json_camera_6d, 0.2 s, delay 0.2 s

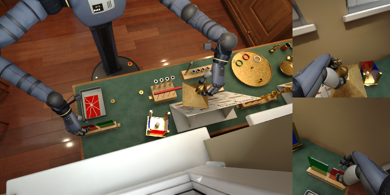R -318 150 897, 27 25 93, 26 91 -32, 20, tips 15 29 124, 21 64 125, 4 64 125, -12 65 122, -28 67 110. L 252 -38 772, -44 48 76, -23 -88 43, 21, tips 15 -28 124, 20 -66 125, 4 -61 125, -12 -59 122, -27 -61 109. Camera 1074, 4 -35 -94
{"right": {"position": [-0.318, 0.150, 0.897], "rotation": [0.927, -0.329, -0.178, 0.261, 0.910, -0.324], "gripper": 0.020, "thumb": [0.015, 0.029, 0.124], "index": [0.021, 0.064, 0.125], "middle": [0.004, 0.064, 0.125], "ring": [-0.012, 0.065, 0.122], "little": [-0.028, 0.067, 0.110]}, "left": {"position": [0.252, -0.038, 0.772], "rotation": [-0.868, -0.012, -0.496, -0.231, -0.875, 0.425], "gripper": 0.021, "thumb": [0.015, -0.028, 0.124], "index": [0.020, -0.066, 0.125], "middle": [0.004, -0.061, 0.125], "ring": [-0.012, -0.059, 0.122], "little": [-0.027, -0.061, 0.109]}}

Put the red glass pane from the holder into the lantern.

{"right": {"position": [-0.319, 0.156, 0.915], "rotation": [0.927, -0.329, -0.179, 0.260, 0.909, -0.325], "gripper": 0.020, "thumb": [0.015, 0.029, 0.125], "index": [0.021, 0.064, 0.125], "middle": [0.004, 0.064, 0.125], "ring": [-0.013, 0.065, 0.121], "little": [-0.028, 0.067, 0.110]}, "left": {"position": [0.252, -0.039, 0.772], "rotation": [-0.868, -0.012, -0.496, -0.231, -0.875, 0.425], "gripper": 0.006, "thumb": [0.016, -0.043, 0.120], "index": [0.020, -0.057, 0.123], "middle": [0.004, -0.058, 0.124], "ring": [-0.012, -0.059, 0.122], "little": [-0.027, -0.061, 0.109]}}
